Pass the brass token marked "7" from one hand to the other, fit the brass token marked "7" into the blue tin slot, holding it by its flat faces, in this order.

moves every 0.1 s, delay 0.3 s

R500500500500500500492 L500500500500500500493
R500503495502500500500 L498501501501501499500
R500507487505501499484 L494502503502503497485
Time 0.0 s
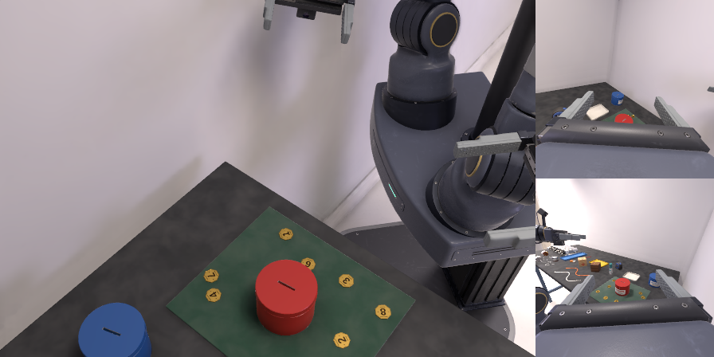C548 R517627437488507401402486511110e583591536 L558622353400507493492490599110e617590430

R498515474509502497500 L487504505503506494500
R495524462514503495493 L480506507505509491478
R491529457517504495500 L476508507506510489500
R488530458518505495492 L475509508507510488493
R484530461518505495500 L475508509507511488500
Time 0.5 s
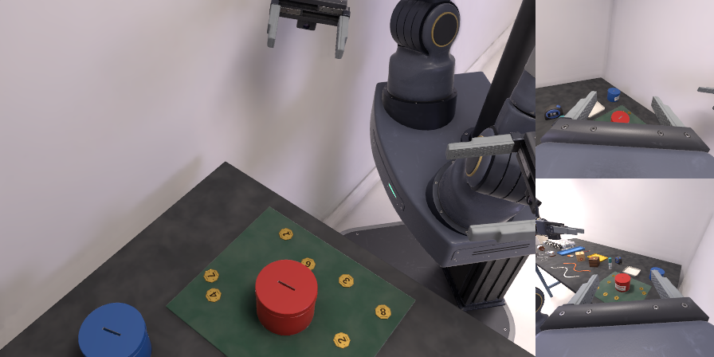C548 R517632429487517402401489511088e579590534 L554624355401514500498487599092e617590429

R480529466518504495492 L477507510507511489493
R477530468518504495500 L477507510507511489500
R475530470518505495492 L477508509506511489492
R474530471519505495500 L477508509506511488500
R474528473518504495493 L478507509507510489493
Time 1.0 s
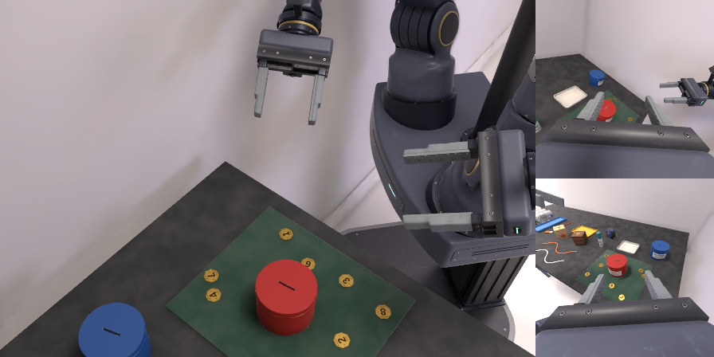C548 R507648407484550415401494515071e562589518 L541628360409534523513473595074e617588420

R474528474518504495500 L478506509507510489500
R474528474518505495492 L478506510506511489493
R475528473518505495500 L478506510506511489500
R476528474517504495492 L479505510507511489493
R478533476517503495500 L479505510507511489500
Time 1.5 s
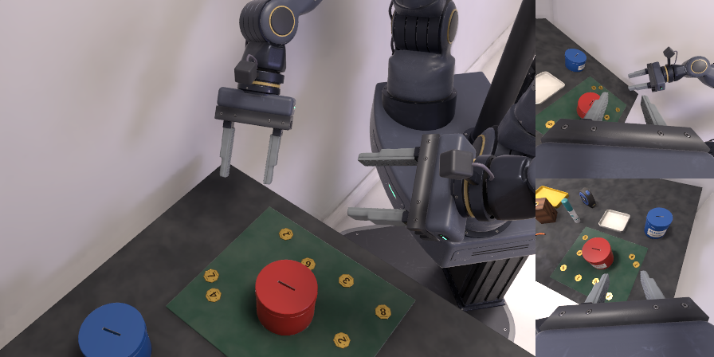C548 R492664392485577438402498522049e554594485 L528633365425548545525457587053e614586404

R482539479517503496500 L479505509506510489492
R489541483516502496500 L479505509506510489500
R495537488512501497500 L482505508506509490493
R498528492509500498500 L486503508505508492500
R500518496506500499500 L491501506503505495500
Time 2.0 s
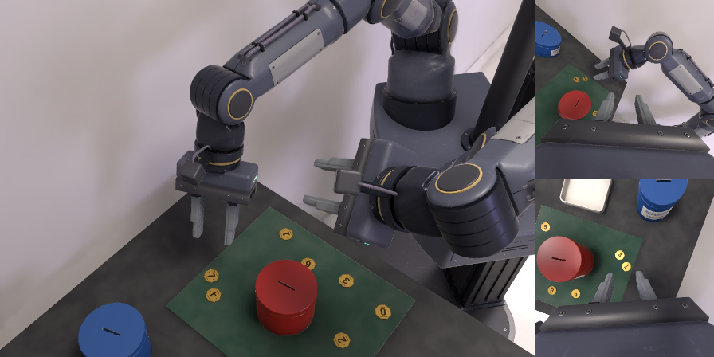C548 R481684379491594469404500528040e543617454 L515636369448556564530441575037e607589383

R500509499 L496500504501503497500
hold
R501499501
L501499501
hold
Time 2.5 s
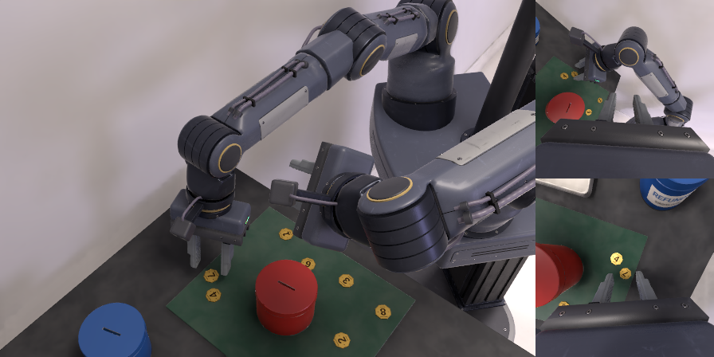C548 R479695375494598481404500529040e537637444 L510638372462557573531433568030e600594369

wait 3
R501499502
R502498503 L502498502
L502498503
hold
hold
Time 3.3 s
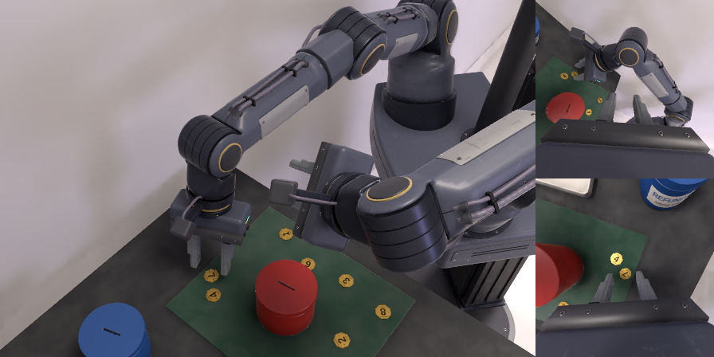C548 R479695375494598480404500528040e537637444 L510638372462557573531433568030e599594369

R500500501500500500491
R500505499
R500510498
R500513498
R500512499500499500500
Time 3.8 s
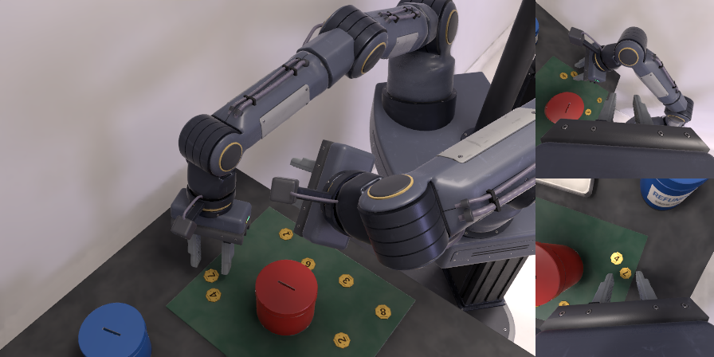C548 R479695375494598480404500528040e537636445 L510638372462557573531433568030e600594369

R500507500
R501504501
R501501501
R501500501
hold
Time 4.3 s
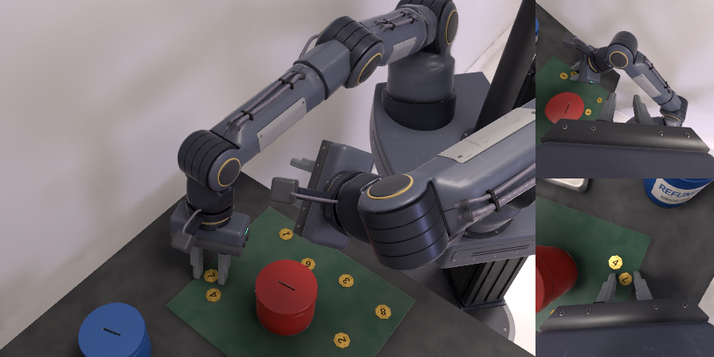C548 R479701374494598481404500528031e536641443 L510638372462557573531433568030e600594369

hold
hold
R501500502
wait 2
R501500501500500500490
L501499501
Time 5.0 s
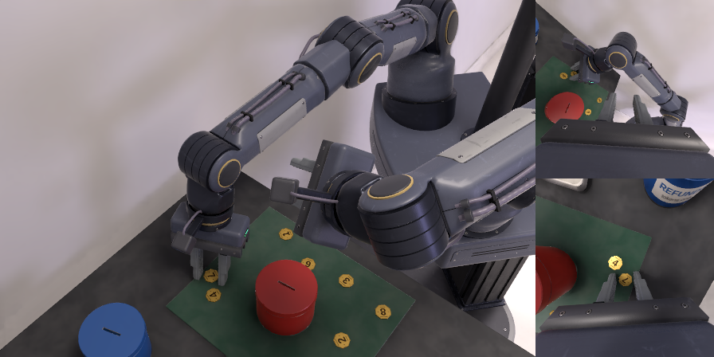C548 R479701374494598480404500528031e536640443 L510638372462557573531433568030e600594369

hold
hold
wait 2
R501491503 L499500502501500500497
R502481506 L498500503501501499494
R503466508 L495500504502503497500
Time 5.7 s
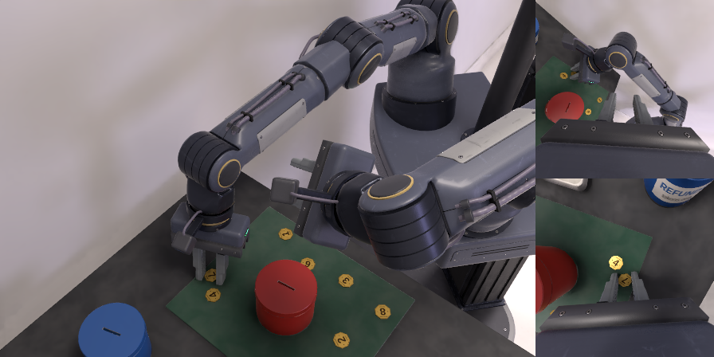C548 R479701374494598481404500528023e536641443 L510638372462557573531433568030e600594369

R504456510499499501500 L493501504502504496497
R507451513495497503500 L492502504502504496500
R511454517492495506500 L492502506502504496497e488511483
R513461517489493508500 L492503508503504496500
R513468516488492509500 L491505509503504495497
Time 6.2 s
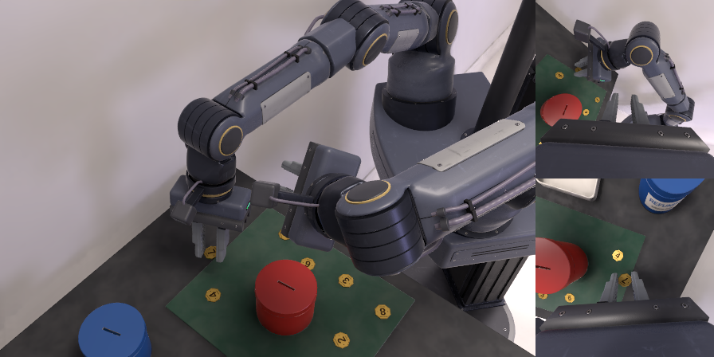C548 R480686377493598479404499527023e537633446 L507638373468556576530430565022e596596365

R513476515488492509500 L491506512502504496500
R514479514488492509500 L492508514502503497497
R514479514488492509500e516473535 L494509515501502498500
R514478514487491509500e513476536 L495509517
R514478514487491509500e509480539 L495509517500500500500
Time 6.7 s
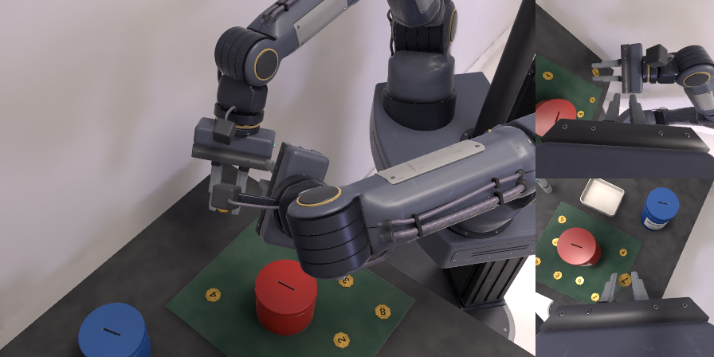C548 R487669385483589458402488515023e551605463 L502641378478555581529425559013e589601358

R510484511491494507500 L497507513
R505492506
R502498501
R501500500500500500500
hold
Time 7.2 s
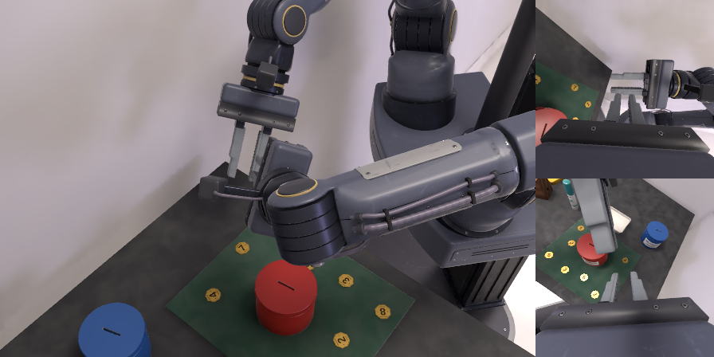C548 R493659391477575438403474505021e557593482 L500646385480554581529424558013e586602357

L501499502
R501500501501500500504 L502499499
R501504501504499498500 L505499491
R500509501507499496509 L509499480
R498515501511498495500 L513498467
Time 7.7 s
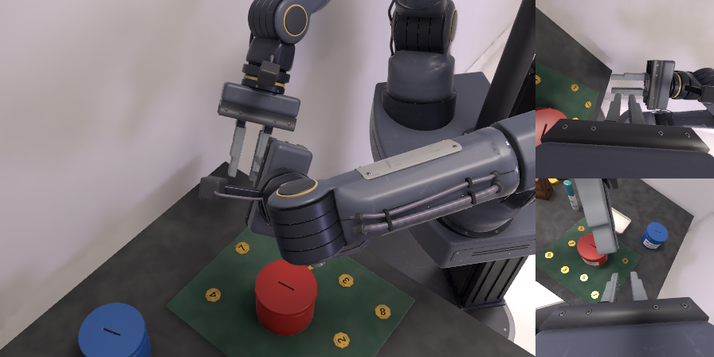C548 R493659391477575438404474505021e558593483 L500646385480554581529424558013e586602358

R499520501515498493514 L517498459
R499521501517498492500 L517499459
R499522501517498492505 L514499466
R499524502517498493500 L510499477
R499528502518498494500 L507499487
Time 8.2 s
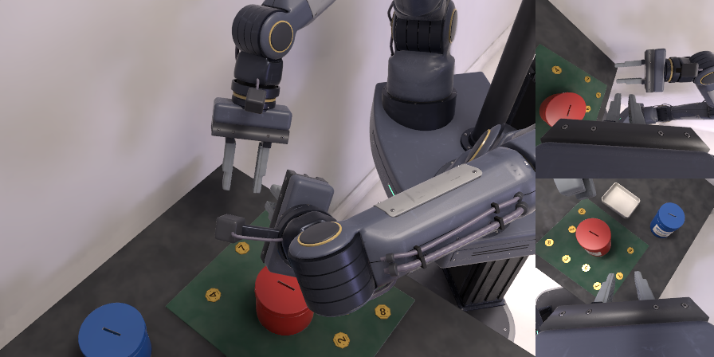C548 R492667391487588454401484498035e555597474 L505646369480554581529424558013e587603355

R500533501518498495500
R501537500517498496500
R501538500514499499500
R501532499510500501500
R501521500507500501500
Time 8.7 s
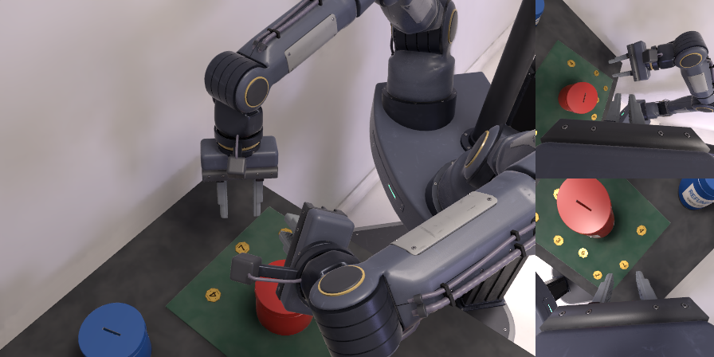C548 R491684391500599488400499491040e546616454 L509646359480554581529424558013e587606353

R501512500504500500500
R501505501
L501499501
hold
hold
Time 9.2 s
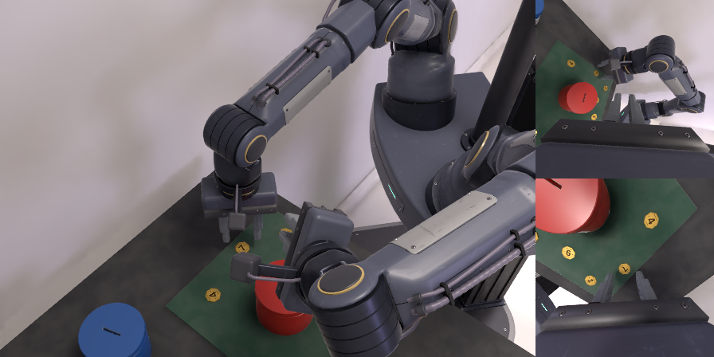C548 R492695390500600500400500491040e544624447 L509646359480554581529424558013e587606353

hold
R501505500500500501491
R501511500
R501513500
R501512501
R501508501
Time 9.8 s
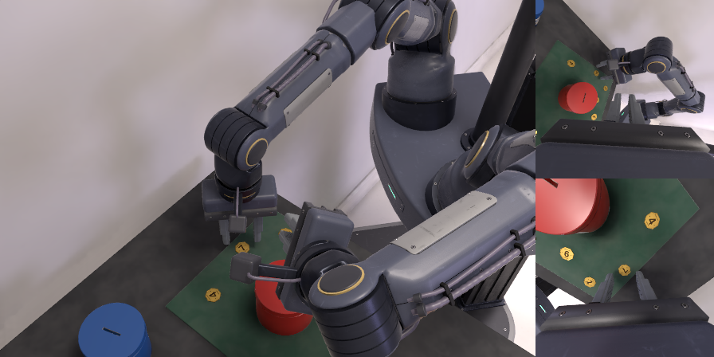C548 R492697390500600500400500490040e544624447 L509646359480554581529424558013e587606353

R501504501
hold
R501500501
hold
hold
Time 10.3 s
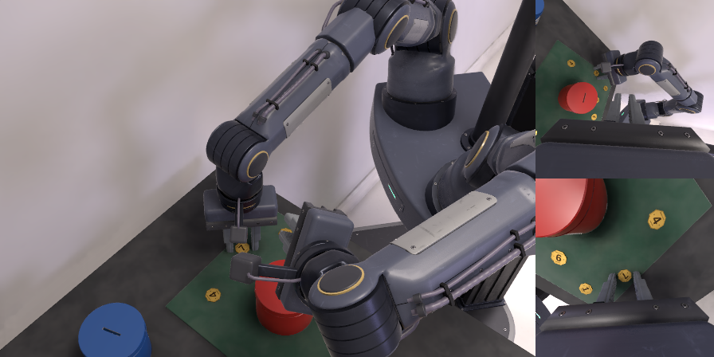C548 R492702390499600500400499491031e544626446 L509646359480554581529424558013e587606353

R501500501500500500489
hold
hold
hold
R500500501
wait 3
R500491501 L500500503
R500480501 L499502506
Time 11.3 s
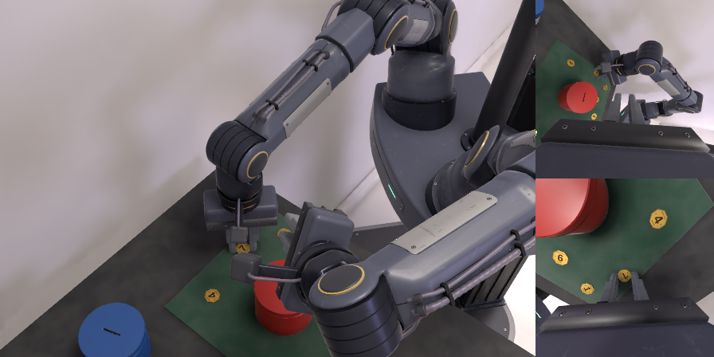C548 R492702390500600500400500490023e544626446 L509646359480554581529424558013e587606353

R501464501499500501500 L499504510
R503455501497500501500 L499506512
R506453499492500504500 L498507513
R508458497488500506500 L497508514
R510466495485499507500 L498508514
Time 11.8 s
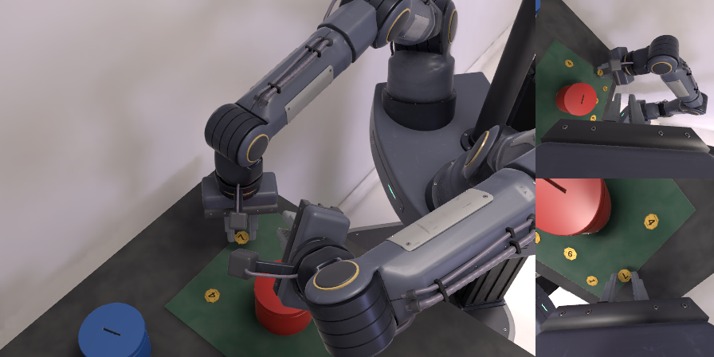C548 R492691390499600499400499490023e545624447 L508647362480554581529424558013e587605353

R510474495484499508500 L498507513
R510479495483500508500 L497507513
R511481496483500508500 L497507514e501501498
R511482496484500508500 L498507514
R511483496484500508500 L498508513
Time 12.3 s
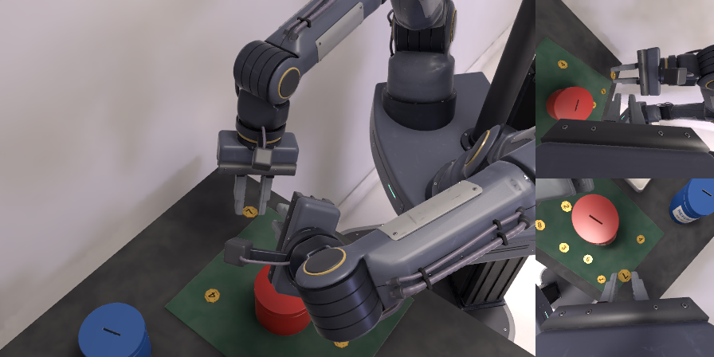C548 R496673387487596475402484492023e554606459 L506652368480554582529424558013e588604354

R510485497485499507500 L498507513
R509485497486499506500 L498506512
R506489498490500504500 L499504508
R505494499494500503500 L499502505
R503497500 L500500503
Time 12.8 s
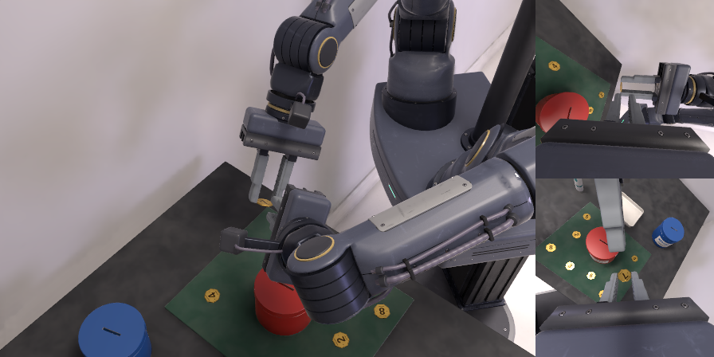C548 R501664384474581448405468498023e563595472 L505656375480554582529424558013e588604354

hold
hold
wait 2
L500500503
L500502506
L499503509
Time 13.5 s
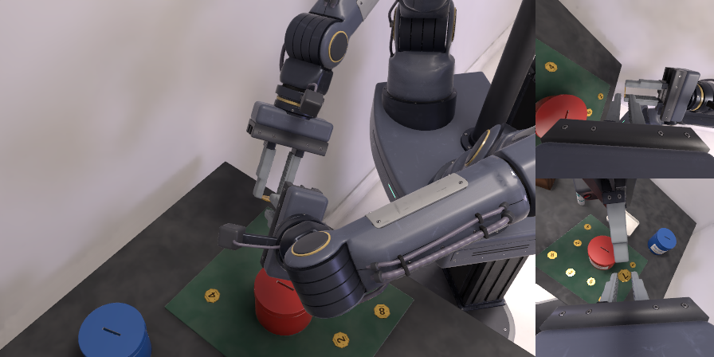C548 R502662383471576442406465501023e565593477 L504657377480554581529424558013e587604355

L498504510
L498505510
L499505509
L500503508
L500501506
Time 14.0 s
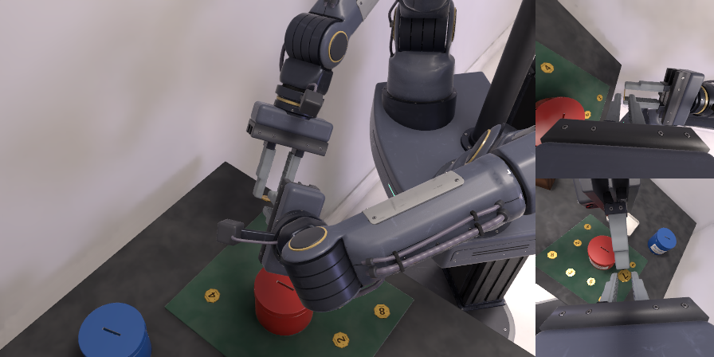C548 R502662383471576442406465501023e565593477 L504659380480554581529424558013e587604355

hold
hold
L501499501500500500487
hold
hold
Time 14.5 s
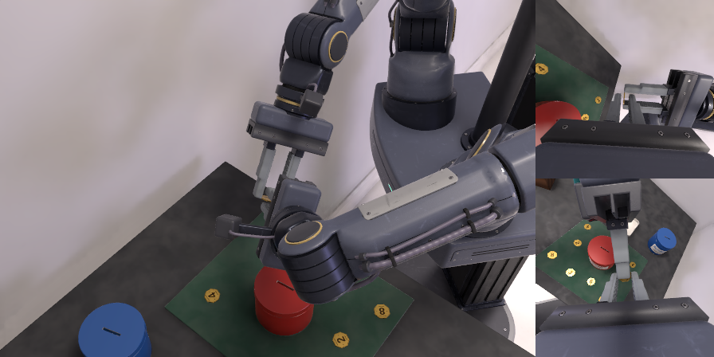C548 R502662383471576442406465501023e565593477 L503661383480554581529424558013e586604355

hold
hold
hold
R501499501499500500513 L501499501
hold
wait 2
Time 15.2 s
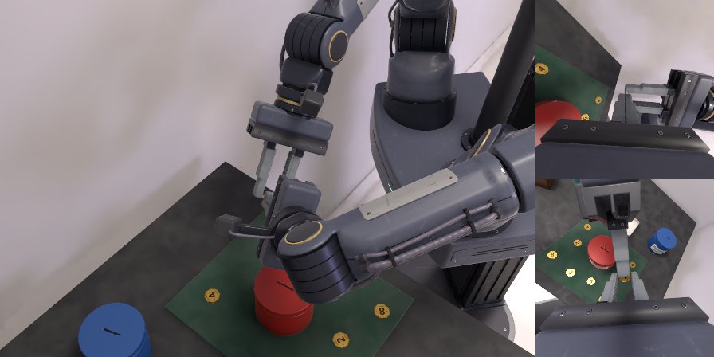C548 R502662383471576442406465501023e565593477 L503661383480555581529424558001e586604355

hold
hold
R502497503500500500514 L501497497
R503492507 L503492490
R506487515500500500510 L496492481496500502500
